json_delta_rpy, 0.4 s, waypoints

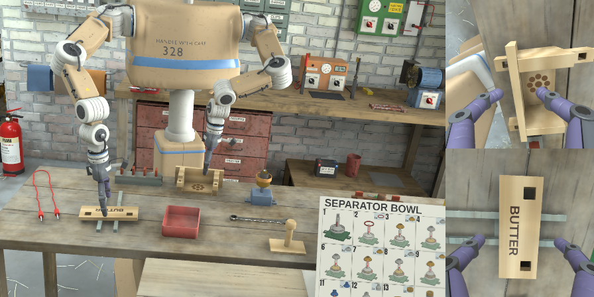R 434 -320 58, 3 15 -99, 99 -16 0, 99, tips 0 -58 146, 0 57 147. L 252 51 77, -4 -10 -99, 93 -37 0, 45, tips 0 31 146, 0 -31 146. Base. Camera 1776 -400 812, -88 29 -38, 28 96 9

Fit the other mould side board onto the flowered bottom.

{"right": {"position": {"x": -0.2, "y": 0.8, "z": 0.9}, "rotation": {"roll": 0.0, "pitch": -0.2, "yaw": 0.5}, "index": {"index_x": 0.0, "index_y": 0.9, "index_z": -0.4}}, "left": {"position": {"x": 28.8, "y": -8.4, "z": 90.0}, "rotation": {"roll": -13.3, "pitch": -3.0, "yaw": -27.6}, "grip": 0.37, "thumb": {"thumb_x": 0.0, "thumb_y": 0.7, "thumb_z": 0.4}, "index": {"index_x": 0.0, "index_y": -0.4, "index_z": 0.2}}, "base": {"forward": -0.2, "left": 0.3, "turn_left": 0.0}}
